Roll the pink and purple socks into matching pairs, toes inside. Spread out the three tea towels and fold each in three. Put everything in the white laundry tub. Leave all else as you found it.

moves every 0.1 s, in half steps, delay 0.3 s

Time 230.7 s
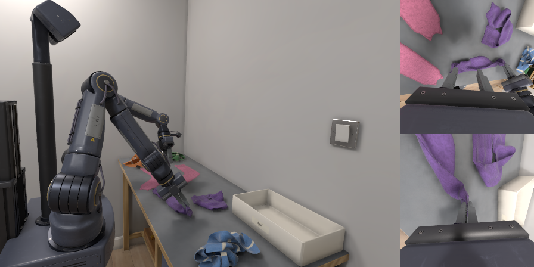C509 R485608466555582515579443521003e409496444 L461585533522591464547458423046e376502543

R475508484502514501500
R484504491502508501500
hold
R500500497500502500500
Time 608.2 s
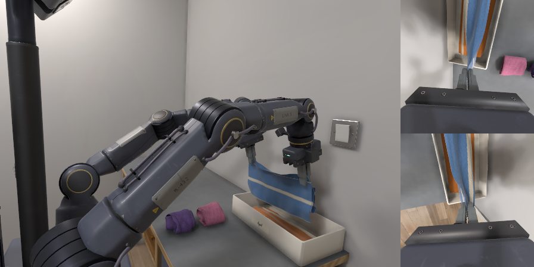C509 R583563417525596513586472543003e507514360 L554563473525596512414528457003e464527465

hold
hold
hold
hold
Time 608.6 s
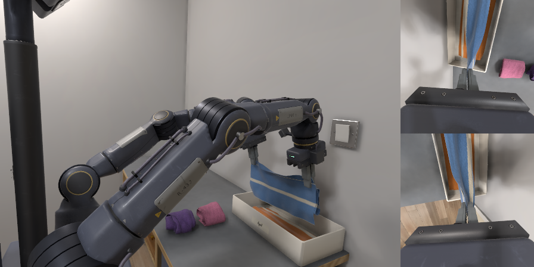C509 R583563416525596513586472543003e507514359 L555563472525596512414528457003e464527465

hold
R502500504501500498500 L502500504501500498500
R509504509502500497500 L510504510502500497500
R518508516502500494500 L520508517505500494500
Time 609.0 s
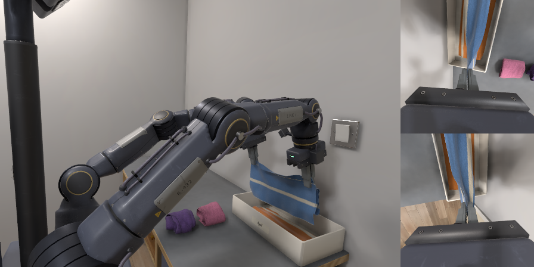C509 R583563416525596513586472543003e507514359 L555563472525596512414528457003e464527465

R526512522504500491500 L525512520504500491500
R530516524505500489500 L528516526504500491500
R531518522505500489500 L530518527505500489500
R532520521505500489500 L532518521505500489500
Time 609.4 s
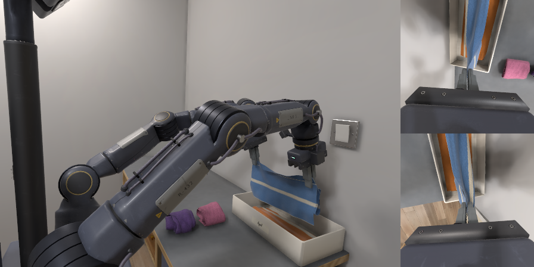C509 R586565419528595514585469542003e509517362 L558565475528595514415531457003e466528464

R533522519504500491500 L533522519505500489500
R533524516504500491500 L534526517506500492500
R534530517504500491500 L534530517506500492500
R535530516504500491500 L534530517504500491500
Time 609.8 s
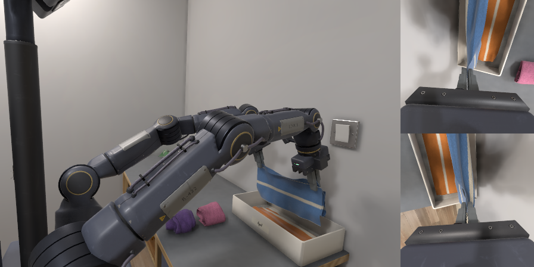C509 R594569424535592518582461541003e512523366 L566569480535592517418539459003e469533463

R533534516504500491500 L533532516504500491500
R529534514506500492500 L529534514504500491500
R523534512505500494500 L523534512504500491500
R514532508502500494500 L514532508
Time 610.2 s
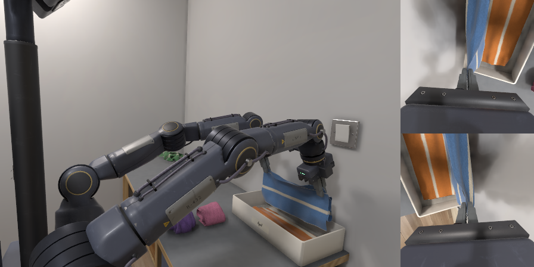C509 R602576428540589520580455540003e516531369 L574576484540589520420545460003e474539461

R503532500 L502532501502500497500
R485532489499500502500 L484532491500500503500
R470530483497500508500 L468530487496500509500
R461530482495502511500 L461530482493500513500e486506522
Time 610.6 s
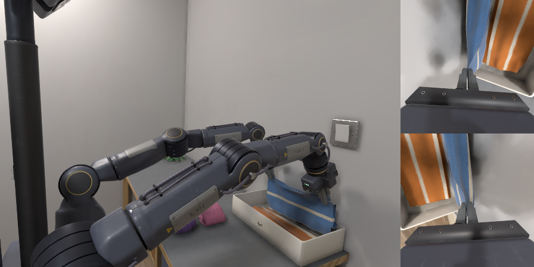C509 R607584430544587522578451539003e517535370 L579584487544587522422550461003e475543462

R461532482493500513500 L461532482493500513500
R462532480493500513500 L464532481493500513500
R464530479493500513500 L462530480493500513500
R462530480493500513500 L462530480493500513500
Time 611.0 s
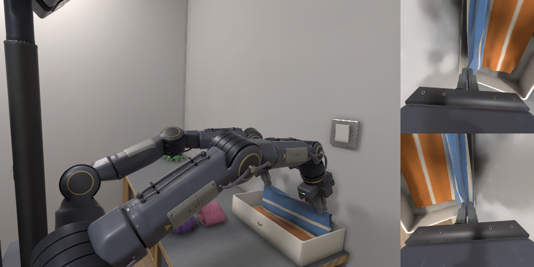C509 R601591427539590519581456540003e516530367 L573591484539590520419543460003e471542468

R463532483493500513500 L466532483493500513500
R467532484493500513500 L467534484493500513500
R468534482494500515500 L467536484492500514500
R470536483494500515500 L469534485492500514500
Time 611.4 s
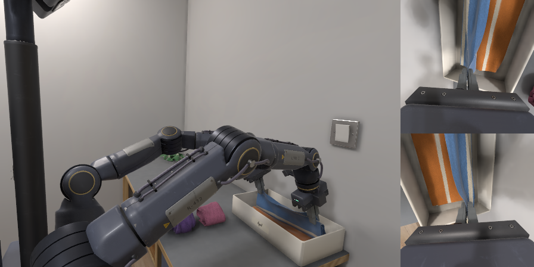C509 R593598423530594515584466542003e515527366 L565598480530594515416534458003e468542471

R472536484492500514500 L469536485494500515500
R474534488492500514500 L473534486495500514500
R475532487493500513500 L477532488493500513500
R483524490496500509500 L481524492495500511500
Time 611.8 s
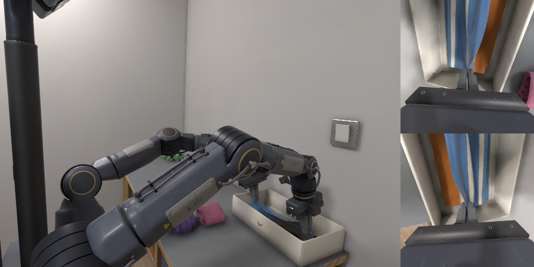C509 R587606420520597510587477543003e516529365 L558607477520597510413523456003e468544473

R487514493497500508500 L487514493497500508500
R492508497
L497500498
hold
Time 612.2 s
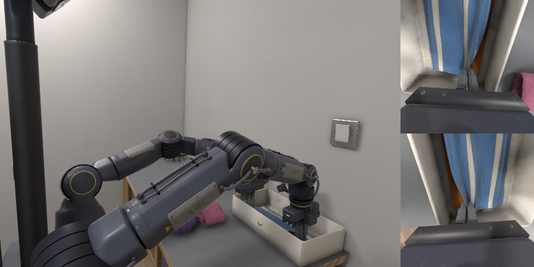C509 R583613418512599506589487544003e518532366 L554613475512599506411513456003e469547472

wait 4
R497496498
hold
hold
hold
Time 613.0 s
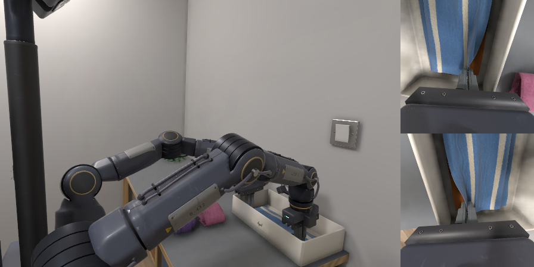C509 R582614418511599506589488544003e518532366 L554613474511599506411512456003e469547472

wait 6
R498500499 L498500499
R498504499 L498504499499500502500
R498508499 L498508499
R498510499499500502500 L498510499499502502500
R498498499500500500500 L498498499500500500500
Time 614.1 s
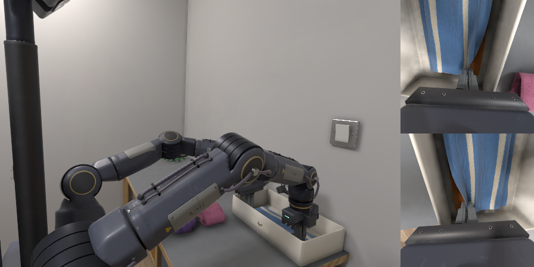C509 R582614418511599506589488544003e518532366 L554614474511599506411512456003e469547472

R498492499
hold
hold
hold
